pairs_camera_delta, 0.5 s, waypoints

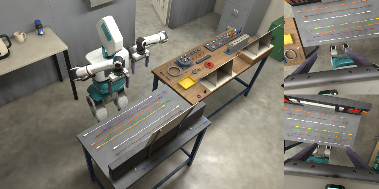R -162 -30 1713, -4 67 74, -77 44 -45, 128. L -18 -205 1950, -5 68 74, -77 44 -46, 128. Base. Camera 1716, 4 -67 -74

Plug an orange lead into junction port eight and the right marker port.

R: position x=+11 y=+89 z=+33 rotation rx=-3.0 ry=+2.3 rz=+2.1 grip=-10 | L: position x=+86 y=+64 z=+46 rotation rx=-0.6 ry=-0.6 rz=-4.4 grip=-10 | base forward=+0 left=+0 turn_left=+0.0
